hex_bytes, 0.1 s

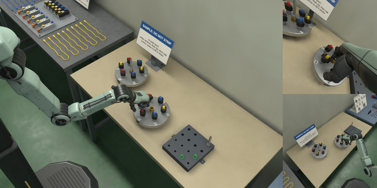R -17 1350 1074, 0 100 1, 81 0 59, 30, tips 19 23 148, 19 93 150, 8 52 89, -13 49 80. Base. Camera 2328, 0 75 66, 100 0 0

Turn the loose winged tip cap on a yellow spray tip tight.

81E788800800800800C02800800800800800800800800800800800800800800800
